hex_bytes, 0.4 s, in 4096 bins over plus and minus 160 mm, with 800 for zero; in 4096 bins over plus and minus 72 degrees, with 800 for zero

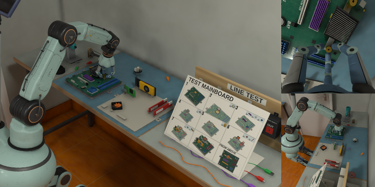R -212 1104 1920, -20 96 21, 75 1 66, 24, tips 0 -20 146, 17 10 146, -18 10 147. Base. Camera 1148, 0 54 84, 100 0 0

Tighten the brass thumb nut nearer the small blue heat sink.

80E7FE80F800800800FEE80084F7EA7BA7CD7E485F7C97D8800800800
